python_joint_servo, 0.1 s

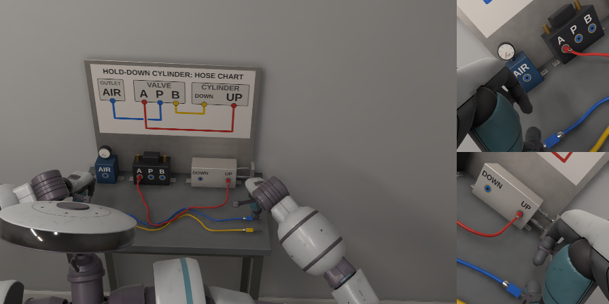R joints 6 70 50 136 58 -74 35, 573 -489 54, 22 -7 -97, 97 -10 23, 12, tips 24 35 133, 26 81 135, 9 54 92. L joints 107 45 -61 131 44 -85 57, 690 59 55, 24 -4 -97, -92 30 -25, 12, tips 25 -35 134, 26 -81 135, 8 -54 92. Torso joints 268. Camera -467 -138 995, 81 -20 -55, -21 -98 5
right.servo_j([0.097, 1.222, 0.872, 2.372, 1.016, -1.297, 0.617])
right.gripper.move(0.012)
right.move_thumb(0.024, 0.035, 0.133)
right.move_index(0.026, 0.081, 0.135)
right.move_middle(0.009, 0.054, 0.092)
left.servo_j([1.872, 0.794, -1.065, 2.293, 0.760, -1.489, 0.998])
left.gripper.move(0.012)
left.move_thumb(0.025, -0.035, 0.134)
left.move_index(0.026, -0.081, 0.135)
left.move_middle(0.008, -0.054, 0.092)
torso.move(0.268)

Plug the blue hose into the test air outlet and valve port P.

right.servo_j([0.084, 1.202, 0.865, 2.386, 0.979, -1.337, 0.711])
right.gripper.move(0.013)
right.move_index(0.026, 0.081, 0.136)
left.servo_j([1.848, 0.800, -1.064, 2.307, 0.742, -1.542, 1.082])
left.move_middle(0.008, -0.055, 0.092)
